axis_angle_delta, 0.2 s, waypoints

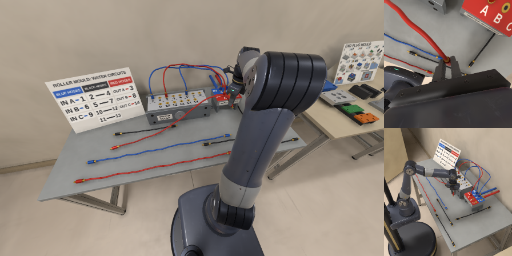R 494 -169 993, 4 4 -100, 67 -74 0, 15. Base. Head -11 50. Camera 16 138 1425, 62 -13 -77, -20 -98 0

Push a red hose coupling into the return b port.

position: 1.0 -2.3 1.0; rotation: 0.43 -0.57 -0.70 9.3; gripper: 0.0
base: 0.0 0.0 0.0
head: 0.7 -0.1
